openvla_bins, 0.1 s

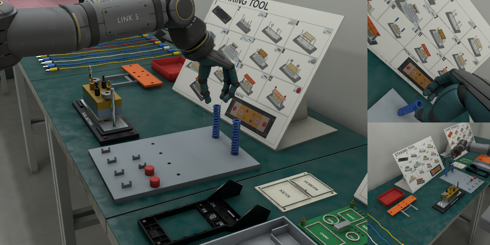R 67 -53 896, -1 91 43, 90 -18 40, 24, tips 12 21 104, 17 58 105, 4 58 105. Base. Camera 434, 1 -91 -42

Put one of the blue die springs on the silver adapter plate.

128 136 133 128 128 128 77 128 128 128 128 128 128 128 128 128 128 128 128
